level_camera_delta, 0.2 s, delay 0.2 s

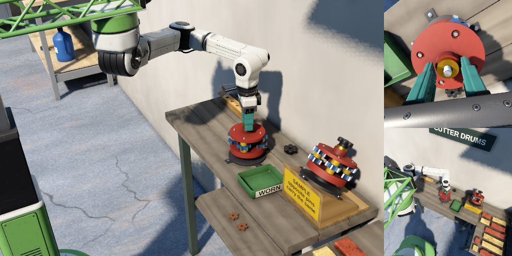R 142 853 1411, 0 100 0, -10 0 99, 42. Base. Camera 990, -3 52 85, 100 7 0

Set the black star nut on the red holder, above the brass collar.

R510492500501505497519 B500500500
